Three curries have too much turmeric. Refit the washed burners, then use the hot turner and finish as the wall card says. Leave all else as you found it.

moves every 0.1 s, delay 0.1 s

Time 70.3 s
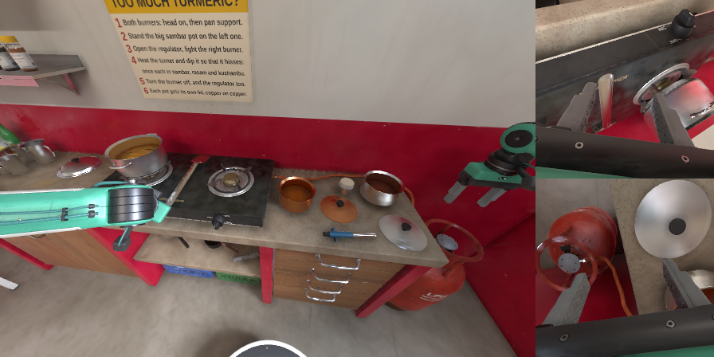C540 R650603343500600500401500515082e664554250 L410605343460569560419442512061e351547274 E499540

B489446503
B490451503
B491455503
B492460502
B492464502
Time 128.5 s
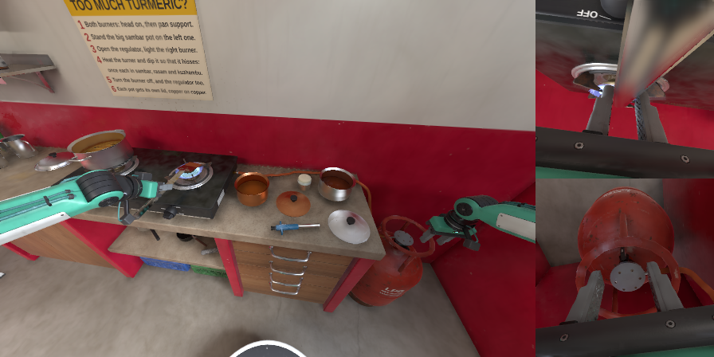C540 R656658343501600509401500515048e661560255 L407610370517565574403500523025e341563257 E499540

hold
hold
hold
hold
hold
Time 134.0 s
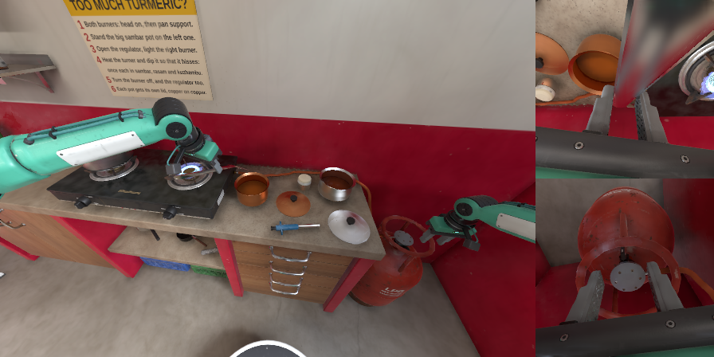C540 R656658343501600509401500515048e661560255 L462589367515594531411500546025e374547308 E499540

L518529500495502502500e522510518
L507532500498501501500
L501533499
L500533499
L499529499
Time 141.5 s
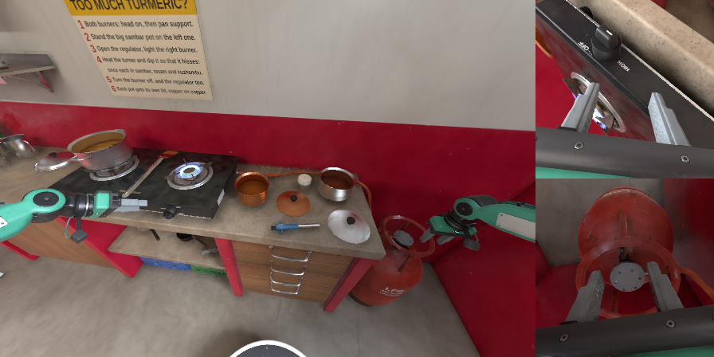C540 R656657343501600509401500515048e661560255 L390620354560561552424563514056e338562238 E499540

L516507489492503484500
L512505492494502488500
L508503494497502492500
L504501497498501495500
hold
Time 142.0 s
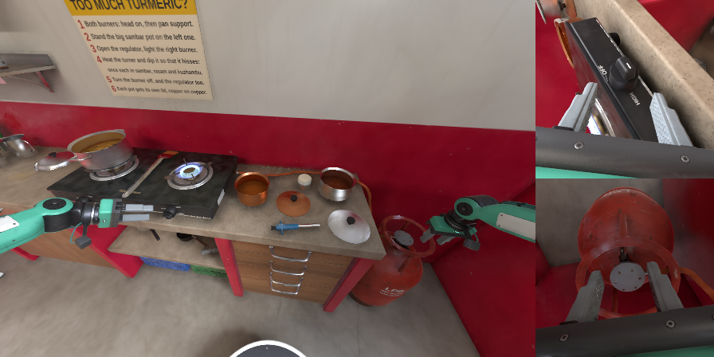C540 R656657343501600509401500515048e661560255 L398624349576548543443582509060e338564241 E499540

L500499499
hold
hold
hold
L500500498
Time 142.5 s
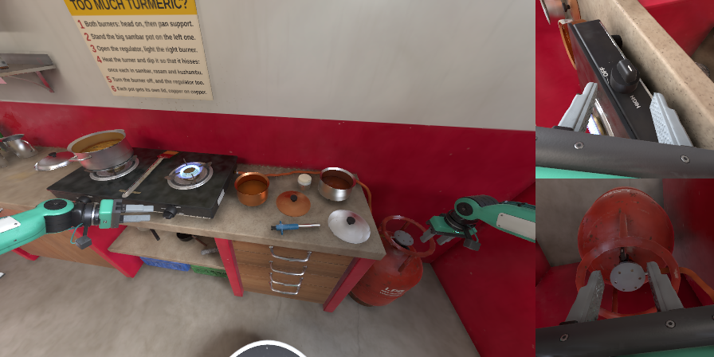C540 R656657343501600509401500515048e661560255 L398624349577548542444582508060e338564241 E499540

hold
hold
hold
L508504504
L517509508e501502517
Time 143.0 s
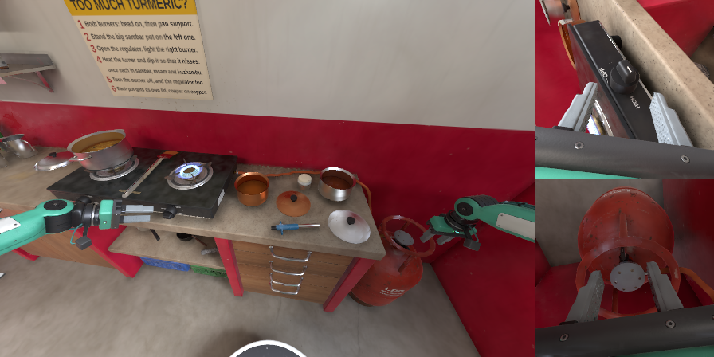C540 R656657343501600509401500515048e661560255 L398624349577548542444582508060e339564242 E499540

L523513512
L524513513
L520512510
L514508507
L507504503
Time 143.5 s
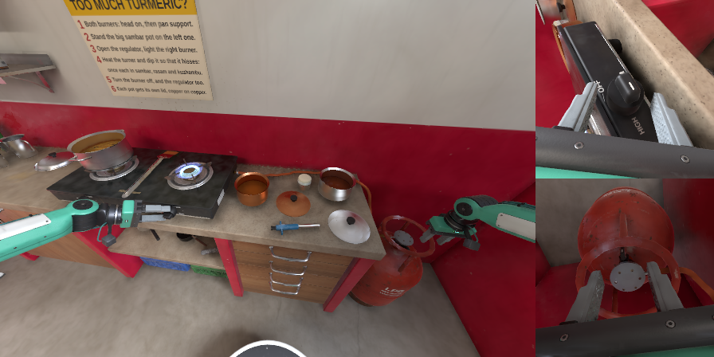C540 R656658343501600509401500515048e661560255 L409630355577548542444582508060e340567251 E499540

hold
L500499499
L500499499500500500460
L500499499500500500460
L500499499500500500460
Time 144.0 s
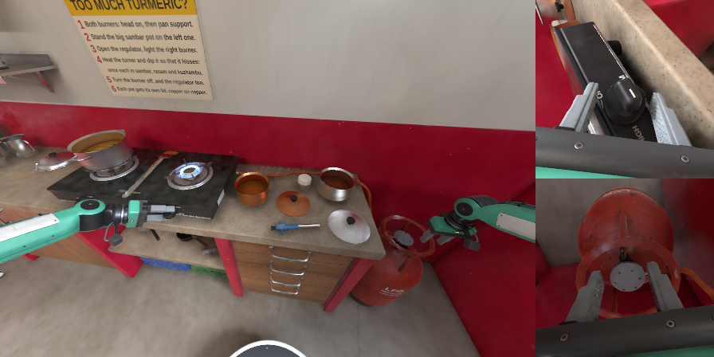C540 R656658343501600509401500515048e661560255 L411632356577548542444582508047e340568253 E499540

L500498499501500500490
L500498499501500500490
L500498499501500500490
hold
hold
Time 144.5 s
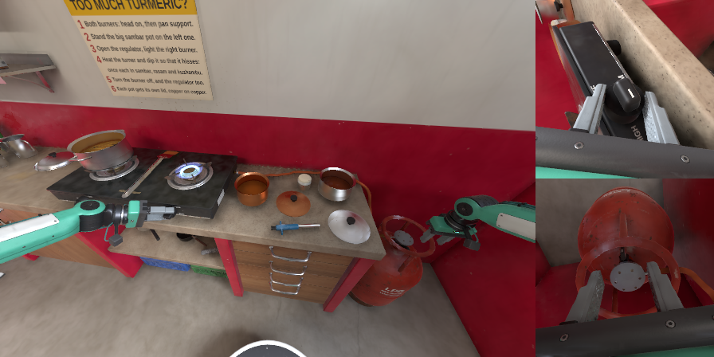C540 R656657343501600509401500515048e661560255 L410632356577548543444582508041e340568252 E499540

hold
hold
hold
hold
L500497499
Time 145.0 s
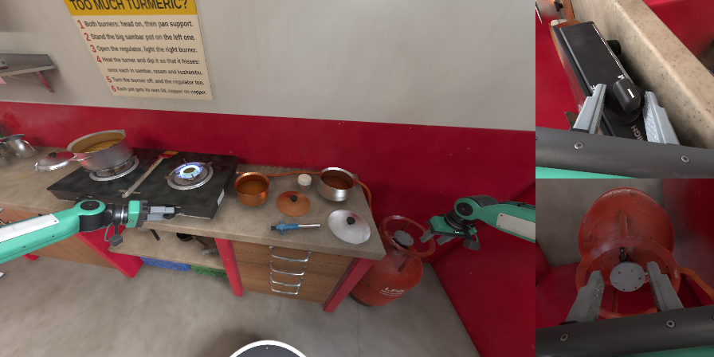C540 R656657343501600509401500515048e661560255 L410632356577548543444582508041e340568252 E499540

hold
hold
L500497499501501504500
L500497499502501508500
L500497499503500512500
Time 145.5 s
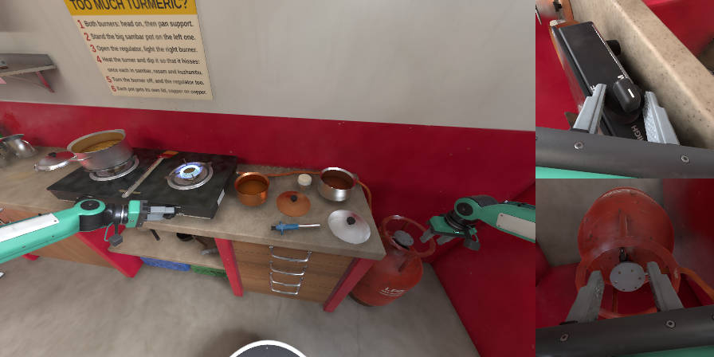C540 R657657343502600509401500515048e661560255 L410632356574552542440579509041e341567252 E499540

L500497499503500515500
L500497499504500516500
L500497499504500517500
L500497499504501517500
L500497499504501516500
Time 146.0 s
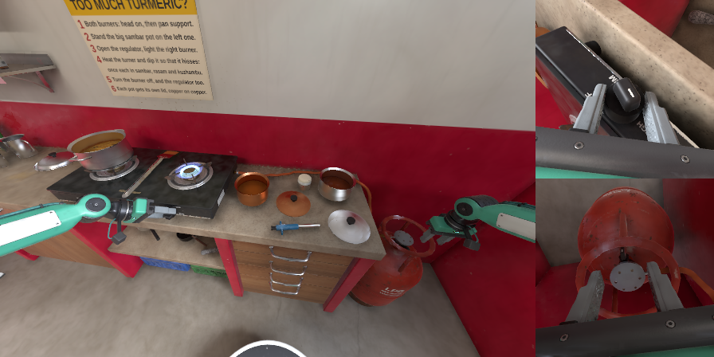C540 R656657343502600509401500515048e661560255 L410632356555570545419557512041e340563253 E499540

L501497499504501516500
L501497499504501517500
L501497499504501517500
L501497499503501517500
L501497499503501517500e503495514
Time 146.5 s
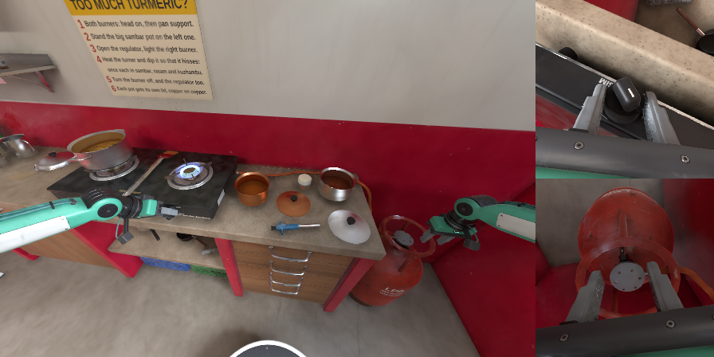C540 R657657343502600509401500515048e661560255 L409633356530582549405527513041e341561257 E499540

L501497499504501517500
L501497499504502517500
L501497499503502517500
L501497499503502517500
L501497499503502517500
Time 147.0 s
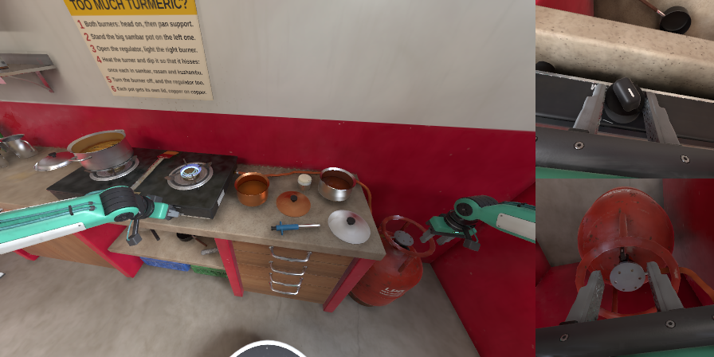C540 R657658343502600509401500515048e661560255 L409633356502585553401494514041e344561265 E499540

L501497499503502518500
L501497499503502518500e510498524
L501497499503502517500
L501497499503502517500
L501497499503502518500
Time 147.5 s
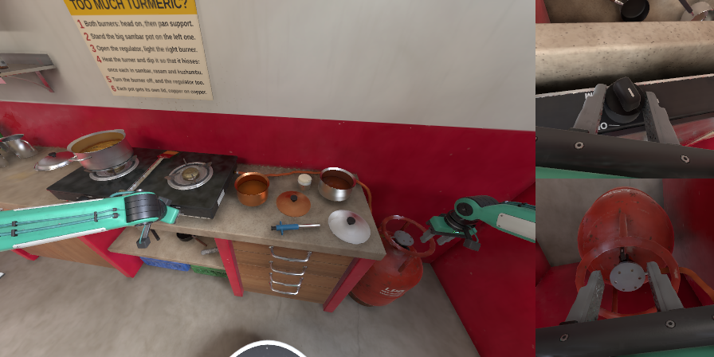C540 R656657342501600509401500515048e661560255 L408632356475578557408462513041e349560277 E499540

L501497499503502518500
L501497499502501514500
L501497499502501510517
L501497499501501506500
hold
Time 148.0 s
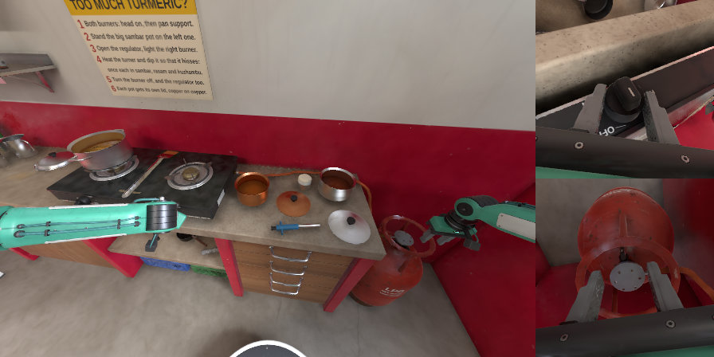C540 R656657343501600509401500515048e661560255 L408632357458567561421440511051e354562285 E499540

hold
hold
hold
hold
hold
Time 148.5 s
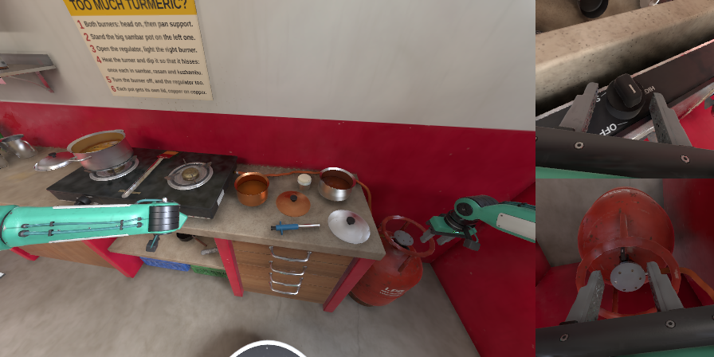C540 R656658343501600509401500515048e661560255 L408631357457567560422439512058e354562286 E499540

hold
hold
L499501499
hold
L499500499
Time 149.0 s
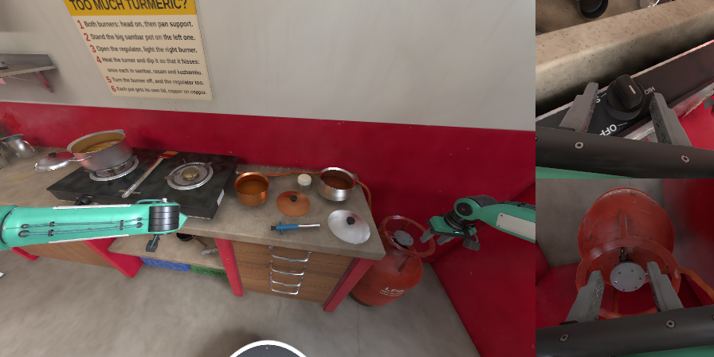C540 R656658343501600509401500515048e661560255 L408632356457567560422439512058e354562286 E499540

hold
hold
R499507505500500500494 L503492493e500494501
R499516511500500500478 L507485487500501499500
R498527519500499500500 L513480484498502496500
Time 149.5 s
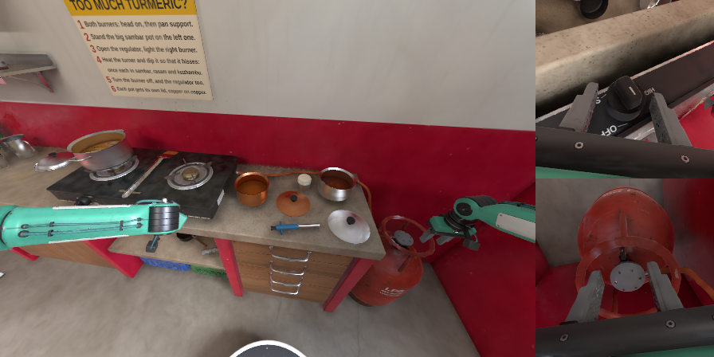C540 R656660344501600509401500515036e660561259 L409630355457567561422439512058e353560285 E499540

R498535523500499500486 L516478484495502493500
R498539521 L518478485492503490500
R499540516501499500488 L519480487491504488500
R499538509e486518529 L519481487491504487500
R499536503e487516523 L518481488491504486500
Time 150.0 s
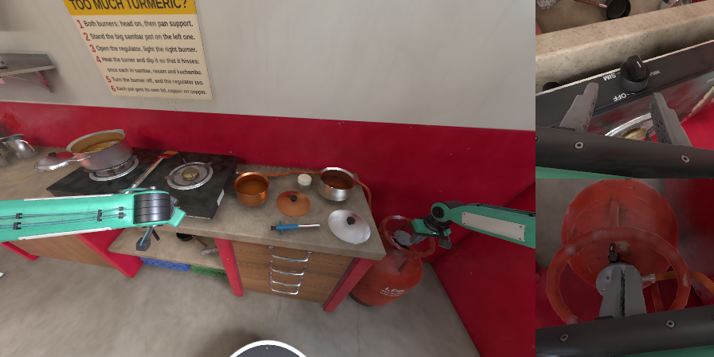C540 R656680354500600508401499513000e653568277 L418619347472580554414455523058e350555280 E499540

R500532500501500499500 L519481490491504486500
R501526499 L522482491491504487500
R504517499 L526482493491504487500
R508508498 L530482495491505488503e507490510
R509502498 L536483499491504490500e513487521
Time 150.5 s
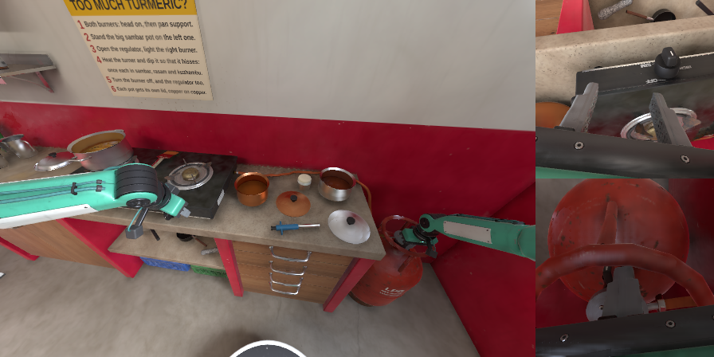C540 R657695354501600509401500513000e649575283 L431610343497591541408482535058e350551279 E499540

R509500498 L541484504491504493500
R511501498 L544489510492503497500
R511503498 L545494515494502501503
R509505498 L544497518497501504500
R506506499 L542499519498501506500e547489544
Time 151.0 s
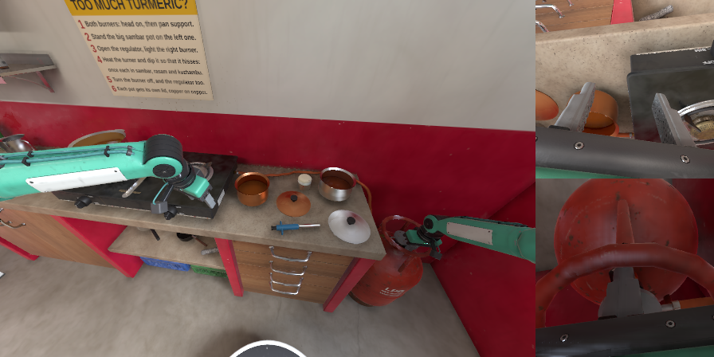C540 R661696354501600509401500513000e649577282 L453604348505596528409493541064e367545301 E499540

R503507499 L542500520498501506500e548489540
R501507499 L542500520498501506504
R500505499 L541502518497501505500
R499502500 L542504518497501504500
R499493499 L543505517496501503500
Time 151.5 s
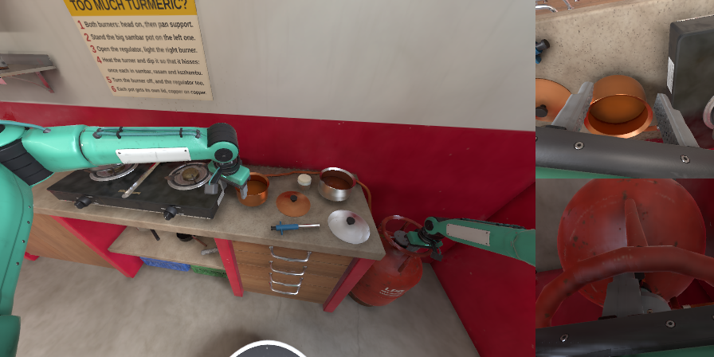C540 R663698354501600509401500513000e649578283 L476605359495597522411486544068e394542320 E499540

R499481499 L544507515496501502500e549503521
R499463498 L544509513495502500500e548506518
R497450495500500500512 L542510511495502499503e546509515
R493446489500501500500 L542512510494502498500
R490448483500501500525 L542514509494502497500
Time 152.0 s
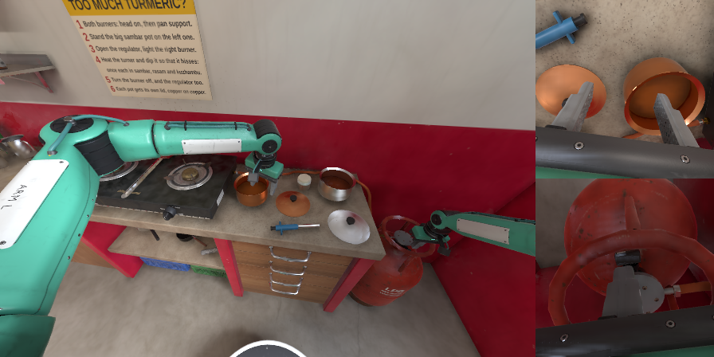C540 R662685353501600509401500513000e653570276 L497609366493599514413487547069e413544327 E499540

R489451479 L541515508493502496500
R489456478499501501505 L537514507494502496500
R490465482 L528512505495502496500
R493476488 L519508503497501497500
R496487493 L509504502
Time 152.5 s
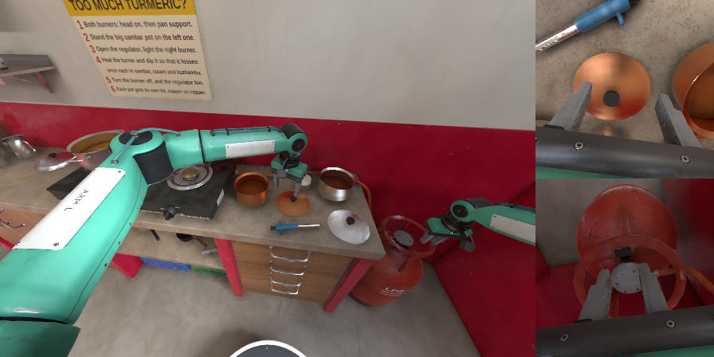C540 R656660343501600509401500515030e660561255 L518617371499600501414499551071e435555331 E499540

L502500500500500499500
L499499499
hold
hold
hold
